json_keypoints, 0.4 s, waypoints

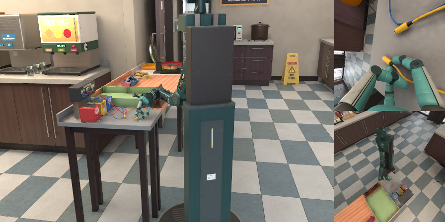R 340 301 19, -45 57 -69, 43 -54 -72, 27, tips 0 30 107, 15 9 152, -15 9 152. Base. Camera -1538 507 645, 93 -20 -30, -21 -98 -2
{"arm": {"points": [394.0, 233.1, 102.1, 329.8, 313.5, 36.1, 349.9, 288.4, 2.5], "thumb": [0.0, 29.6, 106.7], "index": [15.1, 8.7, 152.5], "middle": [-15.3, 8.8, 152.3]}, "base": [0.0, 0.0, 0.000]}

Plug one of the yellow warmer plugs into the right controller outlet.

{"arm": {"points": [393.5, 234.2, 97.9, 334.6, 307.7, 22.8, 344.1, 295.6, 6.9], "index": [0.1, 0.7, 144.5], "middle": [-1.3, 0.8, 145.3]}}
